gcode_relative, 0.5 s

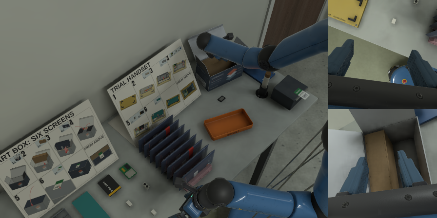R 473 -550 132, -31 -58 -75, -76 63 -17, 52. L 419 292 230, 47 0 -88, -26 -96 -14, 94. Base. Camera 311 774 1390, 20 -58 -79, -94 -33 0

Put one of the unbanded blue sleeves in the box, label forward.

T1 G91 G1 X-5.5 Y83.1 Z38.3 A6.5 B-15.3 C-19.0 S48.9
